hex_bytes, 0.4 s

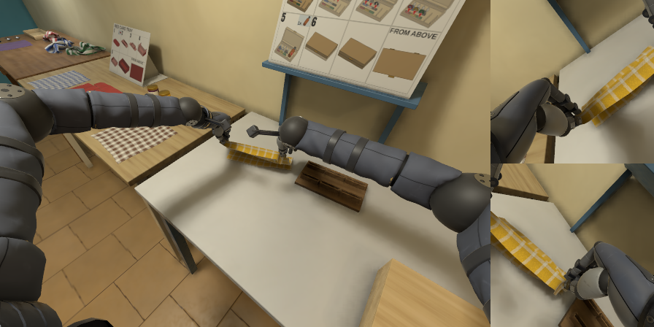R 123 460 535, 4 98 17, 14 -17 98, 0, tips 14 38 125, 20 49 125, 3 51 125, -12 47 122, -27 49 110. L -74 458 599, 6 99 15, -47 17 -87, 0, tips 16 -38 125, 22 -51 126, 5 -49 124, -13 -47 122, -28 -49 109. Base. Head 15 44. Camera 563, 0 70 72, 100 0 0

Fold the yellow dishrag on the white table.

8217C96347597EC826FFF80080080080080080080080080080080080080080080080D81764E8B77F2832FFF800800800800800800800800800800800800800800800800800800800800
